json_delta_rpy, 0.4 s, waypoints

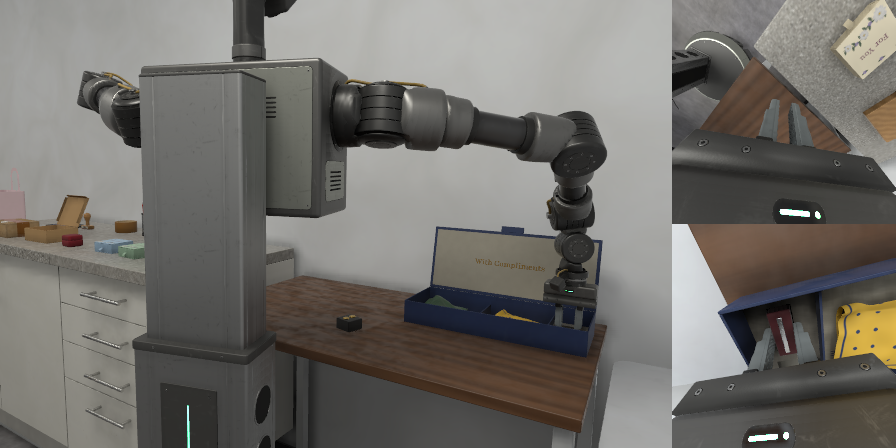R 398 -652 32, -1 0 -100, 27 96 0, 27. L 410 370 253, 0 0 -100, 96 26 0, 15. Base. Camera -836 -440 420, 95 28 -12, 28 -96 2

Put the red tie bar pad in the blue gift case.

{"right": {"grip": 0.36}, "left": {"position": {"x": 0.1, "y": 0.0, "z": 0.3}}, "base": {"forward": 0.0, "left": 0.0, "turn_left": -0.1}}
